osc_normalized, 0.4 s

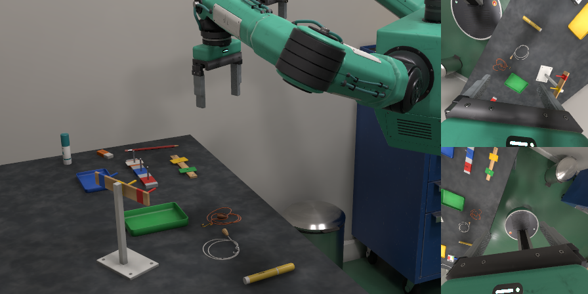R 500 33 1244, 0 0 -100, 0 -100 0, 110. L 398 444 1179, 0 0 -100, 15 99 0, 105. Camera -489 1748 1660, 52 -77 -36, -83 -55 -2

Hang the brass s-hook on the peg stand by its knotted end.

[0.000, 0.000, 0.000, 0.000, 0.000, 0.000, -1.00, 0.139, -0.116, -0.466, 0.000, -0.003, -0.696, -0.36]
